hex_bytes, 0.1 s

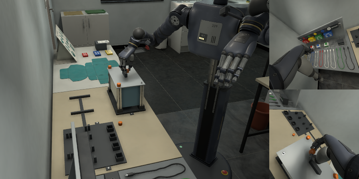R -41 578 1310, 0 100 0, -76 0 -65, 15, tips 15 30 124, 23 61 126, 7 60 125, -10 42 56, -22 42 51. L 290 313 669, 0 100 0, 70 0 71, 96, tips 15 12 123, 21 -106 124, 4 -106 125, -13 -107 122, -28 -104 102. Base. Camera 1638, 0 48 88, 100 -1 0

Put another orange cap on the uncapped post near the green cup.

73A7327E37FE80379BFFA800800800800800800800800800800800800800800800800800800800800800000800800800800800800800800800800800800800800800800800800
